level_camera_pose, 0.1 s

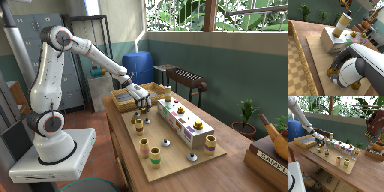R -43 520 933, 4 100 7, 86 0 -51, 25, tips 21 43 176, 34 88 178, 8 92 178, -13 58 84, -30 58 75. Base. Camera 568, -3 42 91, 100 7 0
R489630483504600507586500449025t500500500i500500500m500500500r500500500l500500500 B500500500

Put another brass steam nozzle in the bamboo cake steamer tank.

R489623483504600507586500449011t501511497i499495498m500494497r499501497l500500498
